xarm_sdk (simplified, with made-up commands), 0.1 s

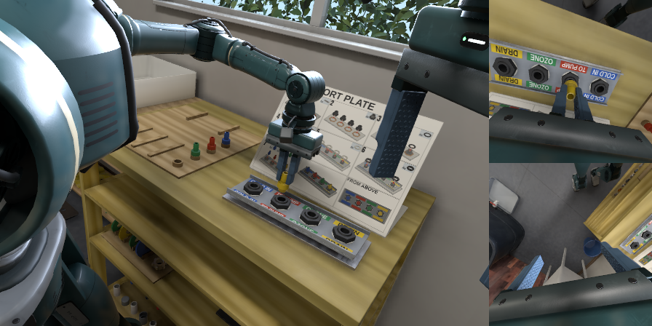R 383 -291 1226, 0 0 -100, 0 100 0, 110. L 478 174 971, 0 0 -100, -67 74 0, 15. Base. Camera 198 -449 1341, 24 85 -46, 97 -20 13
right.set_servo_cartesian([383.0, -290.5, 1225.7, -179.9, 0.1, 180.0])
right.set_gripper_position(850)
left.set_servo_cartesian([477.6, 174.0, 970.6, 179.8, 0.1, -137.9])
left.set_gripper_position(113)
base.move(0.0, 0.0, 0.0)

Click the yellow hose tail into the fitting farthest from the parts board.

right.set_servo_cartesian([383.1, -290.5, 1225.6, -180.0, 0.0, 180.0])
left.set_servo_cartesian([516.6, 135.7, 970.6, 180.2, 0.2, -138.0])
left.set_gripper_position(57)
base.move(-0.1, 0.0, 0.0)
